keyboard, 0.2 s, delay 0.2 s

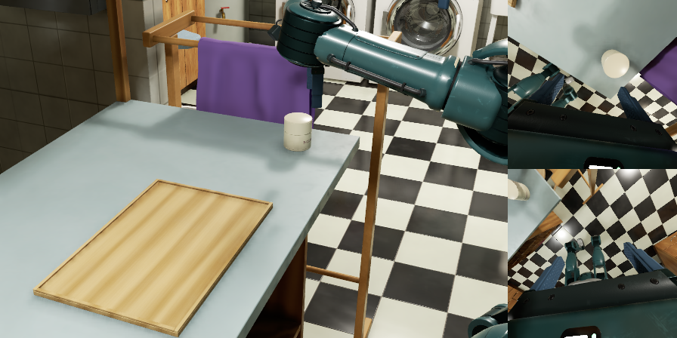R 426 307 1338, 0 100 0, 75 0 66, 110. L 126 484 1260, 1 100 -1, -1 1 100, 100. Base. Camera 633, 0 47 88, 100 0 0

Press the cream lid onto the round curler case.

esc
